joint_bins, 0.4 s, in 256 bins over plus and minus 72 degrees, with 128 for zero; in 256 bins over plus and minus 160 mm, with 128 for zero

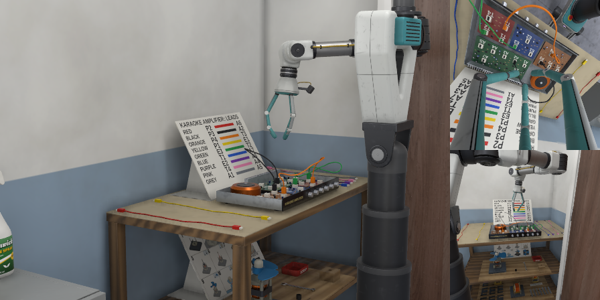R joints 83 72 -88 113 90 -80 -46, 517 -365 1053, 4 13 -99, 4 99 13, 31, tips 0 -22 200, 19 11 199, -20 11 200. Torso joints 496. Base. Camera -606 1649 1345, 55 -82 -15, -83 -56 0

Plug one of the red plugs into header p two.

132 122 124 150 125 125 188 32 128 132 127 125 126 127 131 126 126 124 128 128 128
